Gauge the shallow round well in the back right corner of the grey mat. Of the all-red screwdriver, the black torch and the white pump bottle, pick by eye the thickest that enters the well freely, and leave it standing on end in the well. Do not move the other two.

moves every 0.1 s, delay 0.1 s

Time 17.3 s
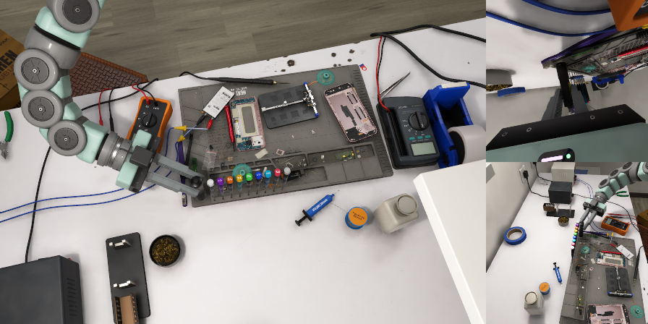C569 R478701315589537474528500596021e426643378

R501503500500500501517
hold
hold
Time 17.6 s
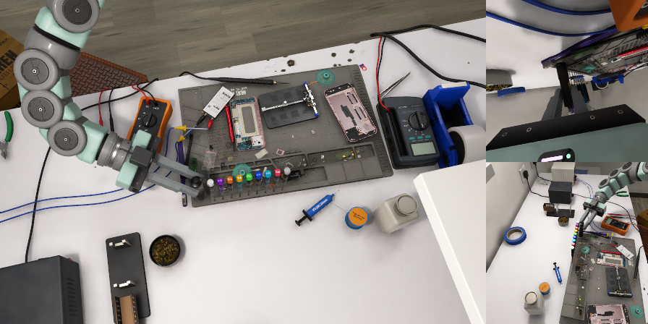C569 R478701315589537474528500596021e425643378

hold
hold
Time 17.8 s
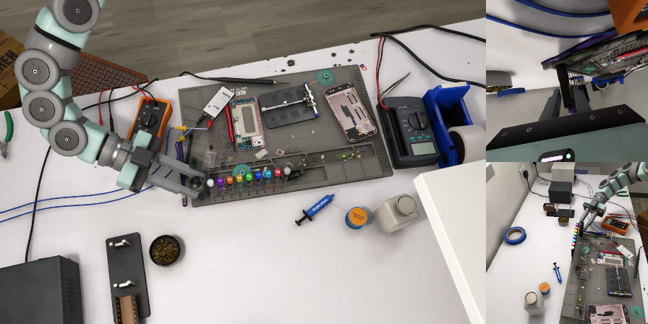C569 R479702315589537474528500596033e426643378

hold
R498499500
